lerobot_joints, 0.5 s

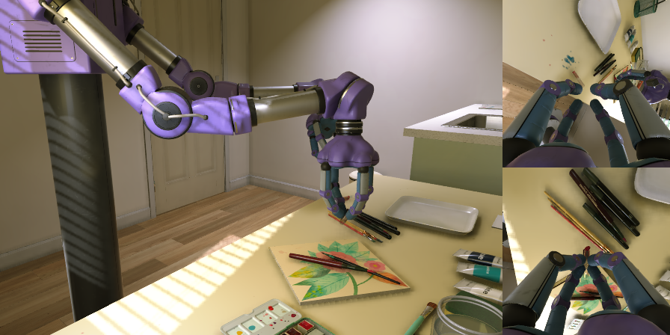R joints 35 -4 64 35 -124 118, 680 -243 798, 0 -9 -100, 27 -96 8, 10, tips 0 -15 178, 15 2 178, 1 15 178, -14 -2 177. L joints 44 -1 47 77 -103 165, 743 57 859, 9 -72 -69, 66 -48 58, 29, tips 0 24 178, 24 0 178, 0 -24 179, -24 0 179. Camera 395 -1041 1117, 7 97 -25, 100 -8 0
{"right_j1.pos": 35.5, "right_j2.pos": -3.7, "right_j3.pos": 63.7, "right_j4.pos": 34.9, "right_j5.pos": -123.5, "right_j6.pos": 118.2, "right_grip.pos": 5, "right_thumb_x.pos": 0.0, "right_thumb_y.pos": -14.6, "right_thumb_z.pos": 178.2, "right_index_x.pos": 14.9, "right_index_y.pos": 1.9, "right_index_z.pos": 177.7, "right_middle_x.pos": 1.5, "right_middle_y.pos": 15.1, "right_middle_z.pos": 178.1, "right_ring_x.pos": -14.4, "right_ring_y.pos": -2.2, "right_ring_z.pos": 177.4, "left_j1.pos": 43.7, "left_j2.pos": -0.8, "left_j3.pos": 47.2, "left_j4.pos": 77.5, "left_j5.pos": -102.7, "left_j6.pos": 164.6, "left_grip.pos": 15, "left_thumb_x.pos": 0.0, "left_thumb_y.pos": 24.2, "left_thumb_z.pos": 178.5, "left_index_x.pos": 23.9, "left_index_y.pos": 0.2, "left_index_z.pos": 178.5, "left_middle_x.pos": -0.1, "left_middle_y.pos": -24.1, "left_middle_z.pos": 178.6, "left_ring_x.pos": -24.2, "left_ring_y.pos": 0.1, "left_ring_z.pos": 178.9}

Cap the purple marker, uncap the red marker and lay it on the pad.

{"right_j1.pos": 32.6, "right_j2.pos": -5.7, "right_j3.pos": 68.3, "right_j4.pos": 38.9, "right_j5.pos": -130.8, "right_j6.pos": 144.6, "right_grip.pos": 0, "right_thumb_x.pos": 0.0, "right_thumb_y.pos": -8.0, "right_thumb_z.pos": 174.6, "right_index_x.pos": 5.9, "right_index_y.pos": -2.2, "right_index_z.pos": 171.7, "right_middle_x.pos": 0.0, "right_middle_y.pos": 4.7, "right_middle_z.pos": 172.4, "right_ring_x.pos": -6.4, "right_ring_y.pos": 1.8, "right_ring_z.pos": 172.4, "left_j1.pos": 43.7, "left_j2.pos": -0.8, "left_j3.pos": 47.1, "left_j4.pos": 77.5, "left_j5.pos": -102.7, "left_j6.pos": 164.6, "left_grip.pos": 15, "left_thumb_x.pos": 0.0, "left_thumb_y.pos": 24.5, "left_thumb_z.pos": 178.9, "left_index_x.pos": 24.3, "left_index_y.pos": 0.6, "left_index_z.pos": 178.3, "left_middle_x.pos": 0.0, "left_middle_y.pos": -24.4, "left_middle_z.pos": 178.8, "left_ring_x.pos": -24.6, "left_ring_y.pos": 0.2, "left_ring_z.pos": 179.0}
